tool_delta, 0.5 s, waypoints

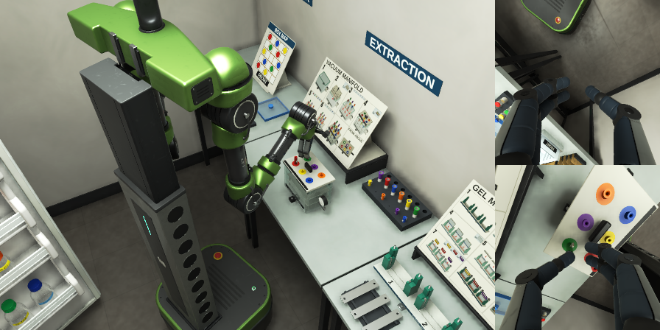R 149 1152 1201, -2 100 -6, -42 -6 -91, 14, tips 0 -12 141, 12 19 146, -12 19 147. L -497 1203 1508, 13 99 -4, -95 14 27, 22, tips 0 20 146, 12 -19 146, -12 -18 146. Base. Camera 2148, -5 71 70, 100 7 0

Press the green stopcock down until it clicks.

R500506506498498500520t500479509i500500500m500500500 L500499500500501500499t500500500i500500500m500500500 B500500500
